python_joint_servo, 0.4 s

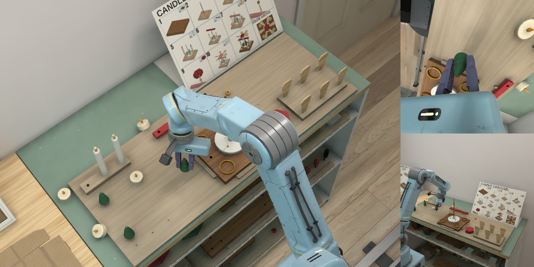R joints 4 27 6 99 -8 79 24, 524 57 107, -21 26 -94, 78 63 0, 23. Torso joints 451. Base. Camera -111 452 1400, 44 -32 -84, -65 -76 -5
arm.servo_j([0.061, 0.475, 0.101, 1.720, -0.143, 1.379, 0.413])
arm.gripper.move(0.023)
torso.move(0.451)
base.move(0.000, 0.000, 0.000)

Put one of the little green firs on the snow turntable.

arm.servo_j([0.195, 0.627, 0.145, 1.351, -0.510, 1.788, -0.156])
arm.gripper.move(0.001)
